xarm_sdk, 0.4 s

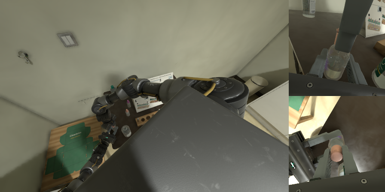R 464 -46 88, -1 0 -100, 40 -92 0, 22. L 468 -49 38, 46 -86 -22, -88 -47 -1, 37. Base. Head -44 54. Camera 102 -51 864, 42 -41 -81, -70 -72 0
right.set_servo_cartesian([464.3, -45.5, 88.0, -180.0, 0.3, 23.7])
right.set_gripper_position(170)
left.set_servo_cartesian([467.7, -49.3, 38.1, -178.5, -77.2, -63.3])
left.set_gripper_position(285)
base.move(0.0, 0.0, 0.0)
head.move(-44.1, 54.4)

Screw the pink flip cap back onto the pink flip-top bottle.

right.set_servo_cartesian([465.1, -46.1, 86.7, -180.1, 0.1, -24.9])
right.set_gripper_position(101)
left.set_servo_cartesian([467.4, -48.9, 38.1, -178.9, -77.3, -62.9])
left.set_gripper_position(218)
base.move(-0.1, 0.0, 0.0)
head.move(-44.0, 54.4)
